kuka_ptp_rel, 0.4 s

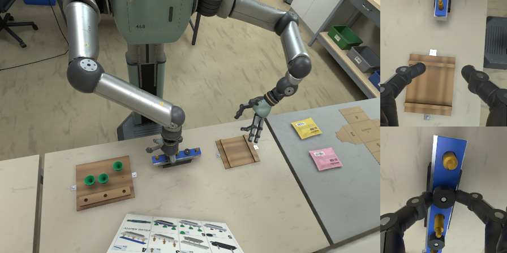R joints 86 7 -109 77 -70 1 -32, 539 -11 84, -1 0 -100, -98 -22 1, 23, tips 0 -21 144, 23 91 139, 0 20 146, -23 89 139. L joints 74 70 -73 98 -74 22 121, 513 313 233, 6 -53 -85, -100 -2 -5, 46, tips 0 32 145, 23 -103 129, 0 -31 147, -23 -102 129. Torso joints 862. Base. Camera 910 -149 972, -47 27 -84, 27 95 15

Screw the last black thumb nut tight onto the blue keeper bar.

R: PTP_REL {A1 -2.43, A2 0.92, A3 3.95, A4 -0.44, A5 -2.51, A6 -3.19, A7 46.16}
R: GRIP(8.5)
R: SET_thumb({thumb_x 0.0, thumb_y -12.3, thumb_z 4.6})
R: SET_index({index_x 0.0, index_y -0.3, index_z 0.3})
R: SET_middle({middle_x 0.0, middle_y 17.6, middle_z 8.2})
R: SET_ring({ring_x 0.0, ring_y -0.5, ring_z 0.3})
L: PTP_REL {A1 -0.07, A2 -0.01, A3 -0.04, A4 -0.07, A5 0.07, A6 -0.01, A7 -0.07}
L: GRIP(45.9)
